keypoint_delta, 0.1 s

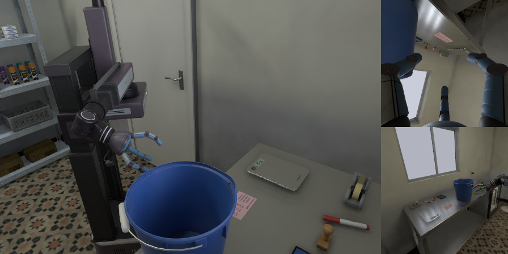R -159 516 756, 85 52 -7, 21 -22 95, 100, tips 0 -58 146, 50 29 147, -50 29 147. Camera 719, -2 47 88, 100 4 0

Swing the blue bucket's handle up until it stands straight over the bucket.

R457493442507487499506489490t500499500i500500499m500500499
